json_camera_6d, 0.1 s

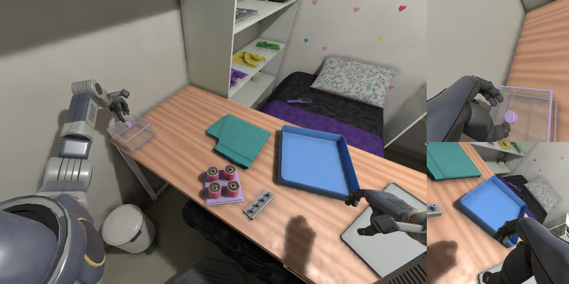R 392 202 453, 0 66 75, 20 -73 65, 60, tips 15 9 124, 24 84 125, 6 84 125, -10 40 66, -21 39 60. L -424 -123 794, 0 66 75, 14 74 -66, 37, tips 15 -21 124, 24 -73 125, 6 -74 125, -10 -40 66, -21 -39 60. Base. Head 12 49. Camera 664, 0 -66 -75
{"right": {"position": [0.392, 0.202, 0.453], "rotation": [-0.979, -0.154, 0.133, 0.204, -0.732, 0.650], "gripper": 0.060, "thumb": [0.015, 0.009, 0.124], "index": [0.024, 0.084, 0.125], "middle": [0.006, 0.084, 0.125], "ring": [-0.010, 0.040, 0.066], "little": [-0.021, 0.039, 0.060]}, "left": {"position": [-0.424, -0.123, 0.794], "rotation": [0.990, -0.109, 0.091, 0.142, 0.741, -0.657], "gripper": 0.037, "thumb": [0.015, -0.021, 0.124], "index": [0.024, -0.073, 0.125], "middle": [0.006, -0.074, 0.125], "ring": [-0.010, -0.040, 0.066], "little": [-0.021, -0.039, 0.060]}, "base": [0.000, 0.000, 0.000], "head": [0.201, 0.849]}

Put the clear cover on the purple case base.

{"right": {"position": [0.391, 0.202, 0.454], "rotation": [-0.979, -0.154, 0.134, 0.204, -0.731, 0.651], "gripper": 0.060, "thumb": [0.015, 0.009, 0.124], "index": [0.024, 0.084, 0.125], "middle": [0.006, 0.085, 0.125], "ring": [-0.010, 0.040, 0.066], "little": [-0.021, 0.039, 0.060]}, "left": {"position": [-0.427, -0.114, 0.803], "rotation": [0.990, -0.110, 0.091, 0.142, 0.741, -0.656], "gripper": 0.037, "thumb": [0.015, -0.021, 0.124], "index": [0.024, -0.073, 0.125], "middle": [0.006, -0.074, 0.125], "ring": [-0.010, -0.040, 0.066], "little": [-0.021, -0.039, 0.060]}, "base": [0.000, 0.000, 0.000], "head": [0.201, 0.849]}
